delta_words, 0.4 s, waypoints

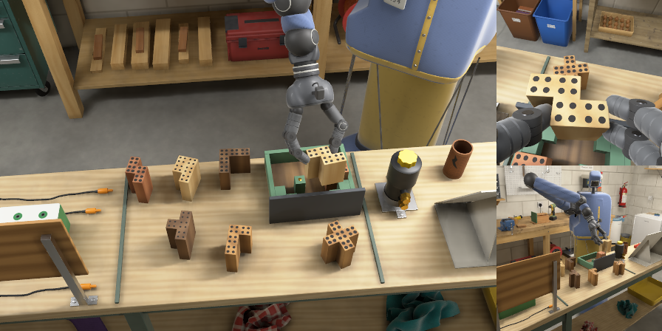R 136 1033 862, 14 74 -66, -98 -1 -22, 49, tips 0 -36 176, 15 36 178, -15 36 178. Base. Camera 1258, -2 78 62, 100 3 0

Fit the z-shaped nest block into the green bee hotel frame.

R left 45 down 65 away 20 cw 7 tipleft 1 close 15t500522494i500482496m500482496 B500500500
